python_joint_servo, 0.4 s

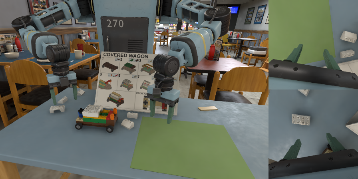R joints 71 47 -86 104 -118 76 20, 410 -229 80, 0 1 -100, -65 76 0, 79. L joints 89 33 -108 84 -102 63 -158, 491 201 68, 1 0 -100, -55 -83 0, 65. Torso joints 487. Base. Camera 1044 137 401, -92 -7 -37, -9 100 2
right.servo_j([1.244, 0.814, -1.493, 1.823, -2.053, 1.333, 0.345])
right.gripper.move(0.079)
left.servo_j([1.558, 0.574, -1.877, 1.459, -1.778, 1.095, -2.755])
left.gripper.move(0.065)
torso.move(0.487)
base.move(0.000, 0.000, 0.000)

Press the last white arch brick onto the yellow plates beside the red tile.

right.servo_j([1.140, 0.947, -1.464, 1.835, -2.088, 1.248, 0.555])
left.servo_j([1.556, 0.573, -1.877, 1.458, -1.777, 1.094, -2.757])
